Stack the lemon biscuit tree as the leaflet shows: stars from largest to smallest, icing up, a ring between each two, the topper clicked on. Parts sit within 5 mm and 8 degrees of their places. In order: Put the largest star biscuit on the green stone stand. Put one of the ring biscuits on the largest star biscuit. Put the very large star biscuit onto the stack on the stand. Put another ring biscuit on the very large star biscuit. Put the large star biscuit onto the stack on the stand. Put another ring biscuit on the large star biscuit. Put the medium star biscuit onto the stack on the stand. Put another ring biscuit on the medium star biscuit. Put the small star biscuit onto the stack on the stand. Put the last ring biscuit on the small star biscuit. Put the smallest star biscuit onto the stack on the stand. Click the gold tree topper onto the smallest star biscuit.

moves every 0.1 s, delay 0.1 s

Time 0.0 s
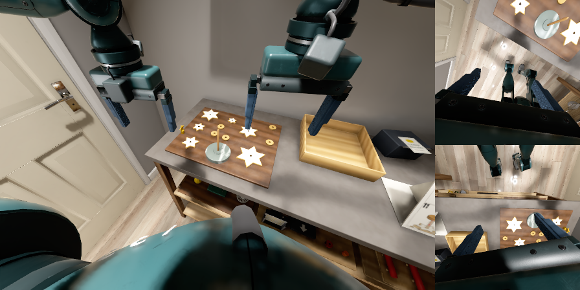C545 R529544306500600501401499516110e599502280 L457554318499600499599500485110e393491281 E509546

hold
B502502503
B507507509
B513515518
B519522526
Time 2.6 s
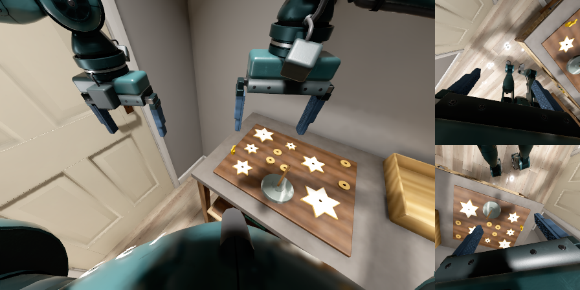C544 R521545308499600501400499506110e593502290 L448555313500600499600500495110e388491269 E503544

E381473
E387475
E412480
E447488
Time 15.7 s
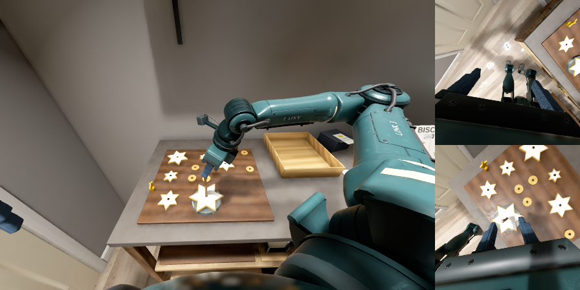C536 R490582334464592516540500592044e585531328 L409557266500600499585500553110e385495197 E468536

R463506547502494504500
R465527544502494504500
R470542537502494505500
R479554525501495505500e482519509
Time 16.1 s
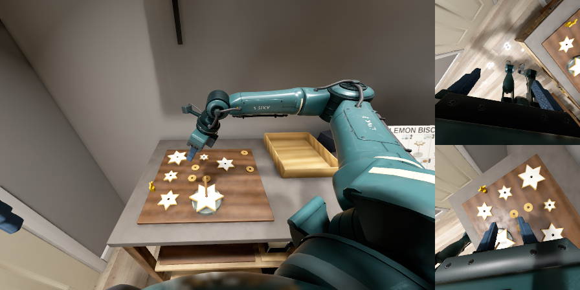C536 R475587353458590514531500595044e573530334 L409557266500600499585500553110e386494196 E468536

R488560514501496504500
R495558505502497503500
R499551499501498502500
R501536498501498502500
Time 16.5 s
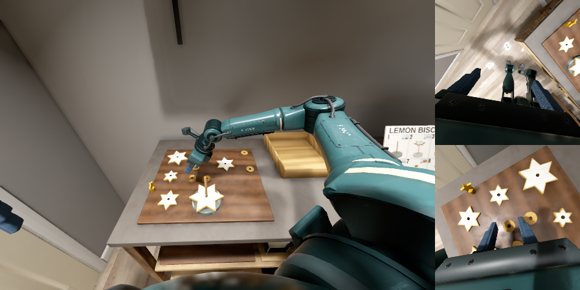C536 R470611358453587512525500597044e567539337 L409557266500600499585500553110e386494196 E468536

R501522498
R501510499
hold
hold
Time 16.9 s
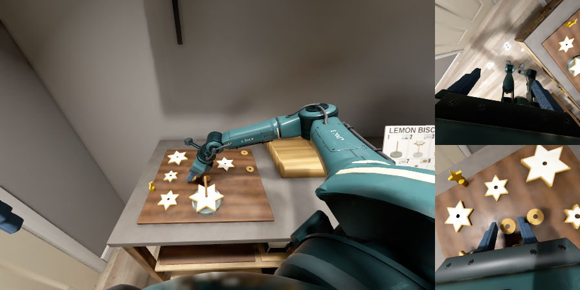C536 R471619357451587512523500597044e566544337 L409557266500600499585500553110e386494196 E468536

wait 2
R501502499
R501504499
R501507499
R500508500500500500497
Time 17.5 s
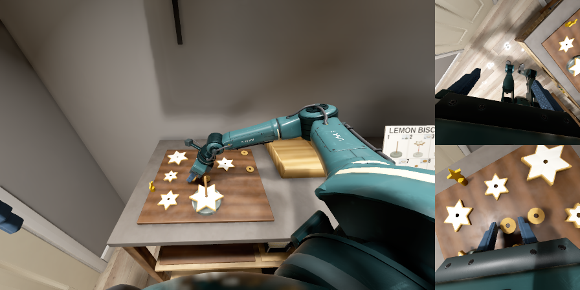C536 R471620357451586512523500597044e566545337 L409557266500600499585500553110e386494196 E468536

R500507500500500500496
R500505500
R500503500500500500497
hold
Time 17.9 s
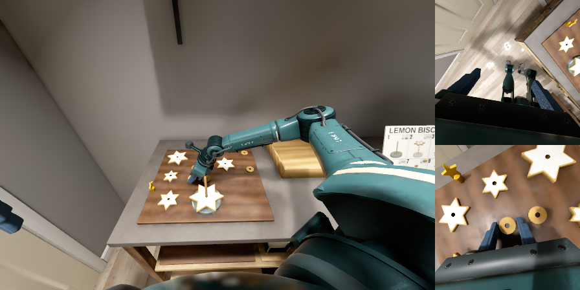C536 R471623357451587512523500597037e565546337 L409557266500600499585500553110e386494196 E468536

R500500500500500500497
hold
hold
hold
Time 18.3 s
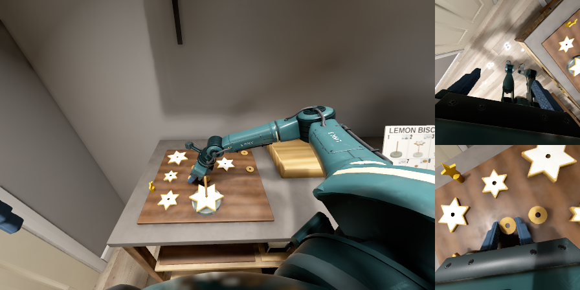C536 R471623357451587512523500597034e565546337 L409557266500600499585500553110e386494196 E468536

R500500500500500500497
R500500500500500500496
hold
hold
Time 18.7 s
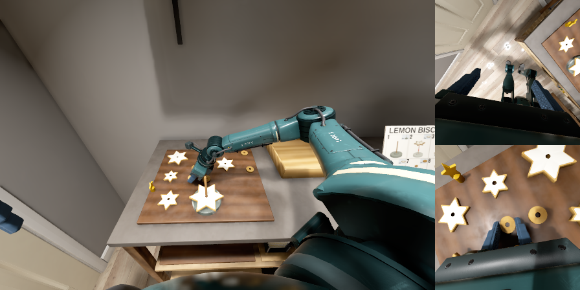C536 R471623357451587512523500597031e565546337 L409557266500600499585500553110e386494196 E468536

R499491502
R498479503
R498461503e504481500
R501447500
